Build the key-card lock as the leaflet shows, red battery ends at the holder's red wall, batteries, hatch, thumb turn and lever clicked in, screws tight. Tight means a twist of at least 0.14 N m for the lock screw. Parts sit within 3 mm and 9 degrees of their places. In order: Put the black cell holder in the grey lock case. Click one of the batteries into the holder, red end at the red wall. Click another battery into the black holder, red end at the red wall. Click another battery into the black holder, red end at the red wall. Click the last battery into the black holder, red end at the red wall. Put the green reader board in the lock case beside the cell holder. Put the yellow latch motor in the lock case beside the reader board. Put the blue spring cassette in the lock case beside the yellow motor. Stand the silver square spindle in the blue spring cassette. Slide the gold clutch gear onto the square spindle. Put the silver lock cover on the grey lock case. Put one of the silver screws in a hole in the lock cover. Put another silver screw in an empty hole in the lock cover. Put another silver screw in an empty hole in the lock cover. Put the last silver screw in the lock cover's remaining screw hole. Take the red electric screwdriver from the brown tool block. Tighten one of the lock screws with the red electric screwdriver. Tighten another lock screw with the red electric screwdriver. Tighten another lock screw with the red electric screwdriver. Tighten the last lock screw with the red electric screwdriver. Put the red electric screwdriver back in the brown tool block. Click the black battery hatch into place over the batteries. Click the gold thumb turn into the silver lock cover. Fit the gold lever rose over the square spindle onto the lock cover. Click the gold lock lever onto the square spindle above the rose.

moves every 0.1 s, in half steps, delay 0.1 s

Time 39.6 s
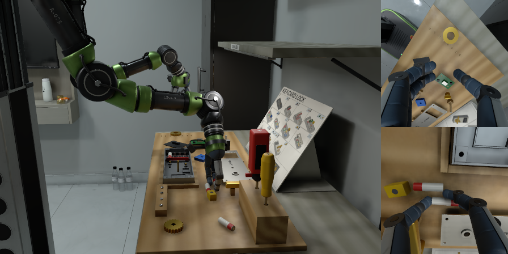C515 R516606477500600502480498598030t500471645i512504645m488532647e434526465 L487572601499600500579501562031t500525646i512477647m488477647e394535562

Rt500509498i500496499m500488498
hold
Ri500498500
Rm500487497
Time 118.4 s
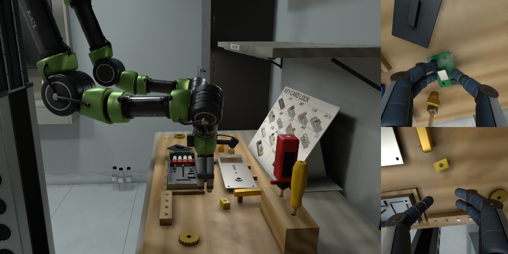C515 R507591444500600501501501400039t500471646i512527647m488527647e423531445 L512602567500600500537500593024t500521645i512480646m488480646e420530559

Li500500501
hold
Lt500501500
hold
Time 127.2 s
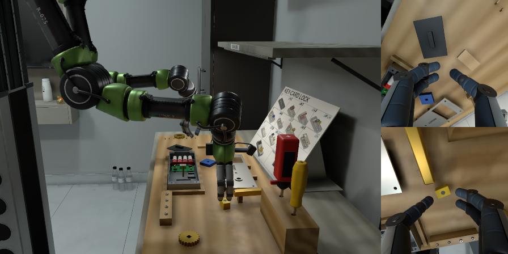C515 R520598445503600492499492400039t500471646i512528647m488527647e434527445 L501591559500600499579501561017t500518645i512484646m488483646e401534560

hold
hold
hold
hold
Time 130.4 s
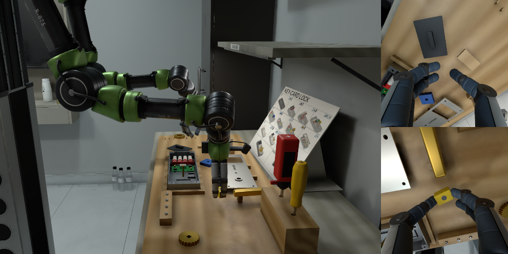C515 R516598453502600492494492400027t500479645i512518648m488527647e430529447 L501591559500600499579500561017t500518645i512484646m488483646e401534560

R440480628500520498500
R440488630500520498500
R440494628500520498500
R443498622500518498500
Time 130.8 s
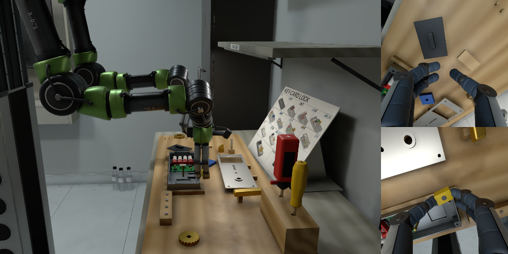C515 R506594474502600491482492402027t500479645i512518648m488527647e417533453 L500591559500600499579500561017t500518645i512484646m488483646e401534560

R446506612502518498500
R460526584
R474542551502508500500
R487538521
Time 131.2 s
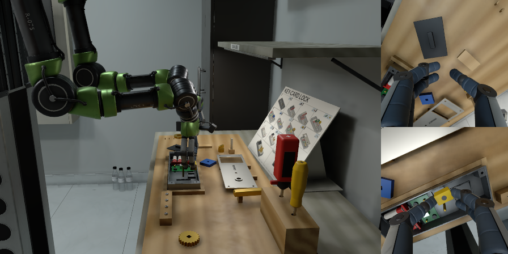C515 R498597492502600491473492404027t500479645i512518648m488527647e409534455 L500591559500600499579500561017t500518645i512484646m488483646e401534560

hold
R498506500
hold
hold
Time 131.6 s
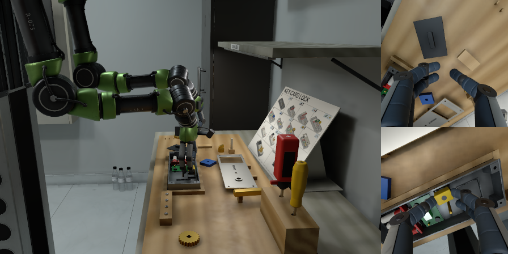C515 R497601494502600491472492404027t500479645i512518648m488527647e409534455 L501591559500600499579500561017t500518645i512484646m488483646e401534560

R498498500
R498500500498502498500
R498502502496502498500
R498504502
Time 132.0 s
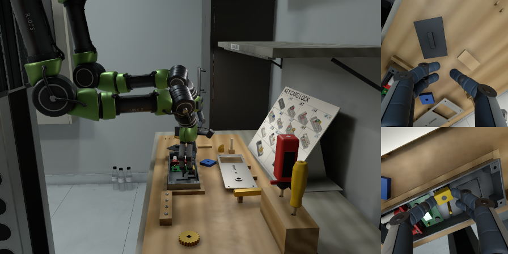C515 R497601494502600491472492404027t500479645i512518648m488527647e409534455 L500591559500600499579500561017t500518645i512484646m488483646e401534560

R498506502498502500500
R498508500
R498510500
R498510500
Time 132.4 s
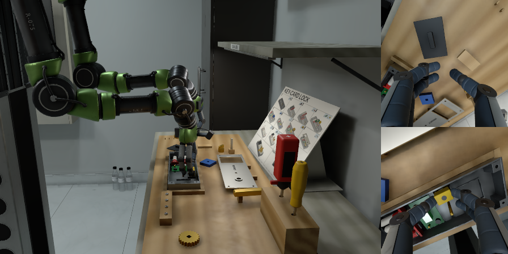C515 R497602494502599490470491405027t500479645i512518648m488527647e409534455 L501591559500600499579500561017t500518645i512484646m488483646e401534560

R498510500
hold
hold
R498500500
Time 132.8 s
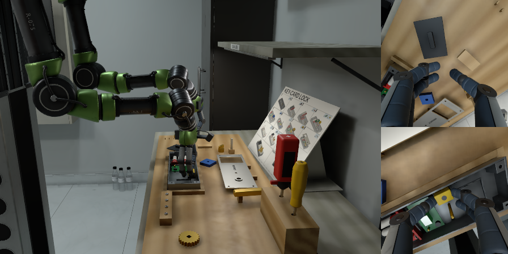C515 R497604494503599490470491405027t500479645i512519648m488527647e409534455 L501591559500600499579500561017t500518645i512484646m488483646e401534560

hold
hold
Rt500500501i500498499
Rt500499500i500499500
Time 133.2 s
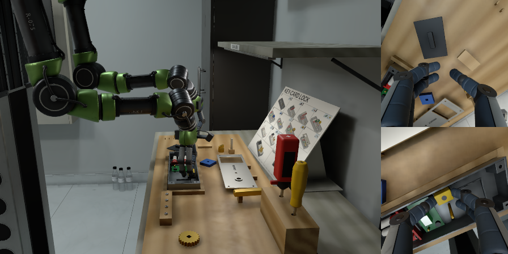C515 R497604494503599490470491405027t500479645i512519648m488527647e409534455 L500591559500600499579500561017t500518645i512484646m488483646e401534560

Rt500499500i500501500m500502500
Rt500498500i500502500m500503500
Rt500496500i500503500m500505500
Rt500492500i500510499m500507500
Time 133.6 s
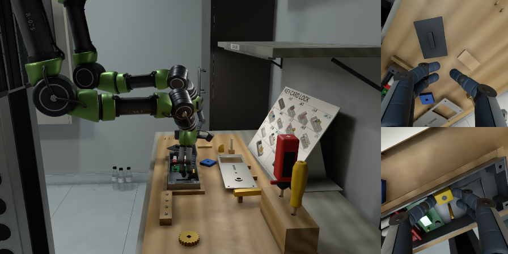C515 R497604494503599490470491405031t500478645i512521649m488529647e409534455 L501591559500600499579500561017t500518645i512484646m488483646e401534560

Rt500490500i500511498m500503500
Rt500489500i500507498m500499499
Rt500488501i500502499m500496500
Rt500488502
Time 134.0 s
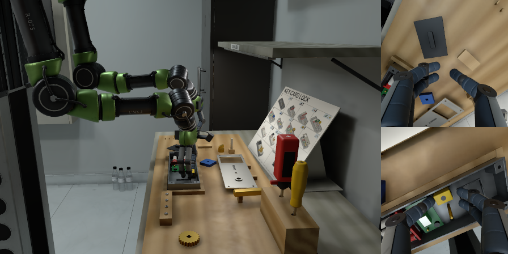C515 R497604494503599490470491405040t500474644i512530647m488532647e409534455 L501591559500600499579500561017t500518645i512484646m488483646e401534560

R498498504t500488502
R498496504t500487502m500499500
R498490504t500487502
R497480506t500487502
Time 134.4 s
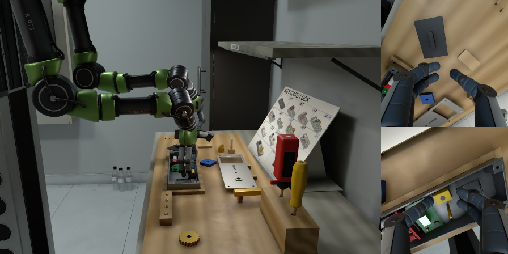C515 R497603493503599490470491405041t500472644i512530647m488530647e409534455 L501591559500600499579500561017t500518645i512484646m488483646e401534560

R497472506t500487502
R498468502t500494501
R498472500t500505500
Rt500509500
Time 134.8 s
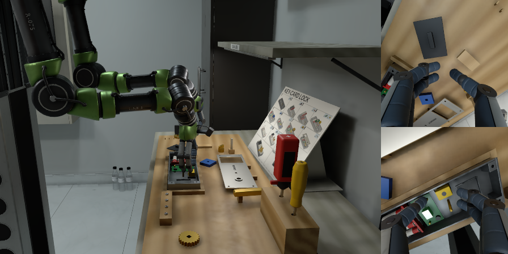C515 R497599494503599490471491405054t500459646i512530647m488529647e409534455 L501591559500600499579500561017t500518645i512484646m488483646e401534560

Rt500509499
Rt500506499
hold
hold
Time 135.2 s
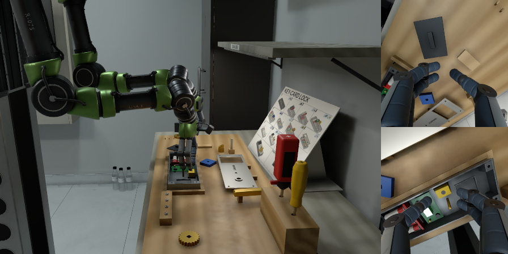C515 R497597494503599490470491405044t500469646i512530647m488529647e409534455 L500591559500600499579500561017t500518645i512484646m488483646e401534560

R498494500 L498494500
R498482500e502484500 L498484500e504484498
R498470500e502470500 L498470500e504470498
R498466500e502462500 L498466500e504462498
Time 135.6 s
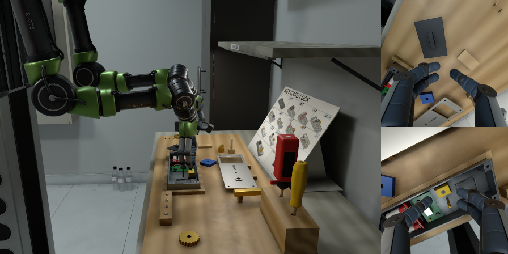C515 R497595494503599490470491405043t500469645i512530647m488529647e409532455 L501588559500600499579500561017t500518645i512484646m488483646e401532560

R498476500e502474500 L498476500e504474500
hold
hold
hold
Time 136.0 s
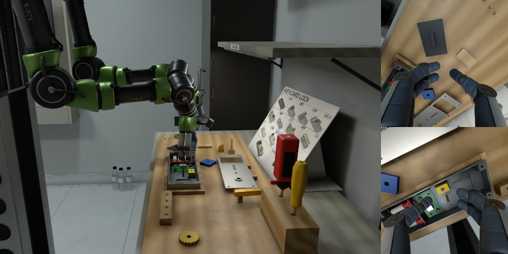C515 R497592494503599490470491405043t500469645i512530647m488529647e409529455 L501586559500600499579500561017t500518645i512484646m488483646e401529560

R517502522502504500500t500497500i500503500m500503500
R536508549504508502500
R555512575506510503500
R565516591508512503500
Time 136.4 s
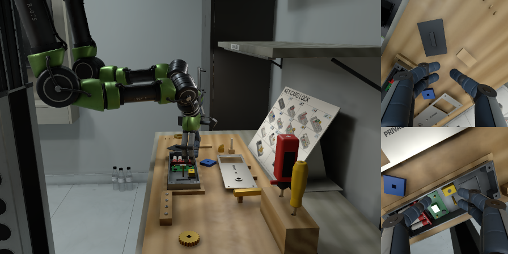C515 R501593499501600491468492406047t500467645i512532647m488532647e412528457 L500586559500600499579500561017t500518645i512484646m488483646e401529560

R567516593508514503500
R566518589508514503500
R552522573508512503500
R540524555506510501500
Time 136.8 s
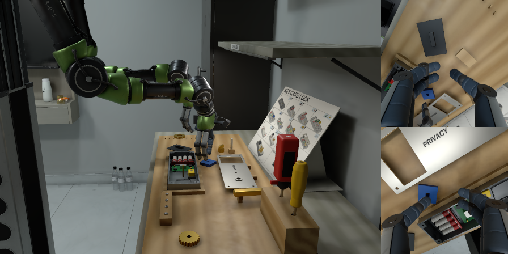C515 R512597515498600495461494408049t500467645i512532647m488532647e427523465 L501586559500600499579500561017t500518645i512484646m488483646e401529560

R520518531
R508508513
hold
R498498500
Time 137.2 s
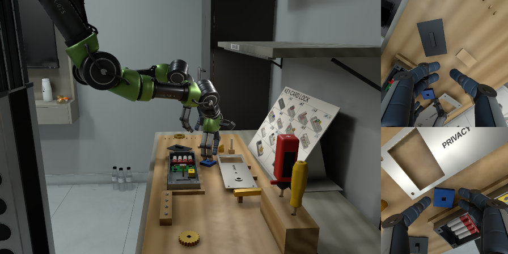C515 R516600520498600497458496410049t500467645i512532647m488532647e435519470 L501586559500600499579500561017t500518645i512484646m488483646e401529560

hold
R498500500
R498510500502500500500
R498522500504500498500
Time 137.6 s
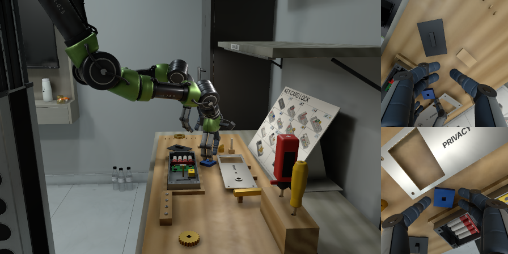C515 R516600520498600497458496410049t500467645i512532647m488532647e435519470 L501586559500600499579500561017t500518645i512484646m488483646e401529560

R498530500
R498530498
R498522500
R498512498
